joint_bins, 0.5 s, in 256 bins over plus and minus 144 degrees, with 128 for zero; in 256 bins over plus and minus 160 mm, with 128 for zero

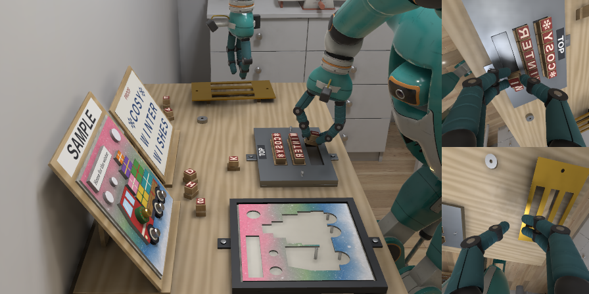R joints 120 75 -82 110 105 -88 145, 479 -204 953, 0 0 -100, 9 -100 0, 20, tips 0 -19 145, 12 18 146, -12 18 146. L joints 144 54 -109 132 -86 58 72, 380 57 900, 19 -5 -98, 83 -53 18, 15, tips 0 16 146, 12 -16 146, -12 -16 147. Torso joints 398. Base. Camera 759 965 1408, -17 -86 -49, -98 20 -1

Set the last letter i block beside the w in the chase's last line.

128 128 128 128 128 128 128 40 128 128 128 128 128 128 128 128 128 126 127 128 125 131 129 124 1 128 124 127 128 130 127 128 130 127 128 128 128 128
